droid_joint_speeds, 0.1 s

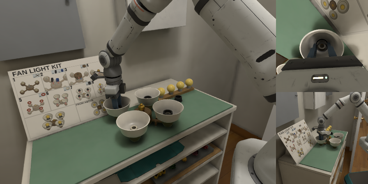R joints 8 38 94 0 48 151, 629 -79 70, 0 0 -100, 36 -93 0, 35. Torso joints 491. Base. Camera 216 378 429, 49 -76 -43, -85 -52 -7

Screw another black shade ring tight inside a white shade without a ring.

[0.00, 0.01, -0.01, 0.00, 0.01, 0.00, 0.55, 0.000, 0.000, 0.000, 0.00]
